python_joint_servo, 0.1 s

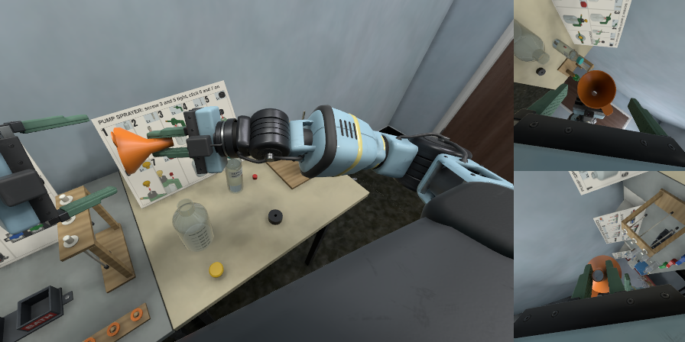R joints 79 41 -65 117 -129 23 134, 511 5 1114, 47 87 -14, -41 7 -91, 24. L joints 58 42 -27 129 66 -57 -67, 482 100 1140, 54 -78 -32, 44 -7 90, 110. Torso joints 467. Base. Head -24 47. Camera 146 -32 1385, 62 -28 -74, -41 -91 0
right.servo_j([1.372, 0.711, -1.142, 2.049, -2.255, 0.403, 2.340])
right.gripper.move(0.024)
left.servo_j([1.004, 0.727, -0.469, 2.254, 1.160, -0.997, -1.164])
left.gripper.move(0.110)
torso.move(0.467)
base.move(0.000, 0.000, 0.000)
head.move(-0.422, 0.829)

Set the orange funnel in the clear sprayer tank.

right.servo_j([1.373, 0.712, -1.144, 2.049, -2.253, 0.402, 2.338])
right.gripper.move(0.019)
left.servo_j([1.018, 0.682, -0.509, 2.230, 1.109, -0.998, -1.156])
head.move(-0.421, 0.829)
